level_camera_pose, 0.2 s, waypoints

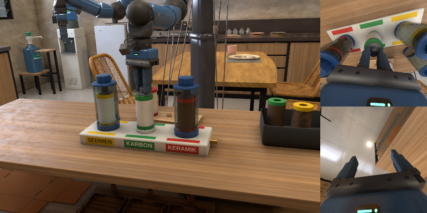R -501 115 1491, 0 100 0, 39 0 -92, 94. L -60 225 851, 0 100 0, -79 0 62, 22. Base. Camera 409, -1 32 95, 100 4 0
R375529623500600500539500408094 L485556463500600500421500562022 B500500500

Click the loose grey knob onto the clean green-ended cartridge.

R374529622500600500539500408094 L485561463500600500421500562000
